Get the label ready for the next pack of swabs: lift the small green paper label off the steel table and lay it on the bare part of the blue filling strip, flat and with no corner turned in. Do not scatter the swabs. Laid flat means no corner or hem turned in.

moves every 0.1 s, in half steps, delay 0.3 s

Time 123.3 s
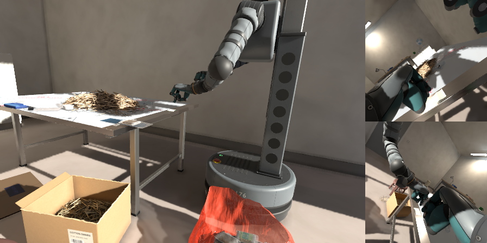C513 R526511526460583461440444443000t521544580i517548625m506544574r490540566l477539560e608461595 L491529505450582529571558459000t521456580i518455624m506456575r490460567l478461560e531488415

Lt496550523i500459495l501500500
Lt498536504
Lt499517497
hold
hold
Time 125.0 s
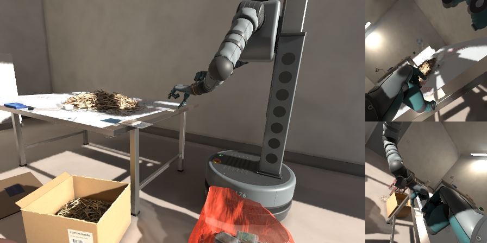C513 R526511526460583461440444443000t521544580i517548625m506544574r490540566l477539560e608461594 L491531505450582529570558458035t515488624i515419625m506456575r490460566l479461560e531489415

L503516498t500497500i500505500
L504518499t500499500i500501500m500500501r500500501l500500501
L504518499t500495499i500505499m500501500r500499500l501500499
L503518498t500499500i500501500m500500501l501500500
L503518498t500498500i500503500
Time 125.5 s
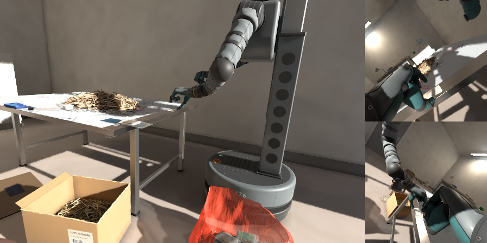C513 R526511526460583461440444443000t521544580i517548625m506544574r490540566l477539560e608461595 L492534505450582529570558459028t515484624i515425626m506456574r490460565l478460560e532490416

L502518499t500495499i500506499m500500499r500500499l500500499
L500516500t500499500i500501500m500499500r500500501l500501500
L500514500i500497500m500500501
L502512499m500500501r500500501l500500501
L502508499
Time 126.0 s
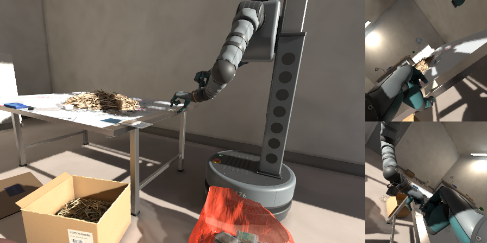C513 R526511526460583461440444443000t521544580i517548625m506544574r490540566l477539560e608461595 L492540505450582529570558459020t515479624i515430625m506457574r490459565l479461559e534491417

Le492500503
L500502497
L499500498
hold
hold
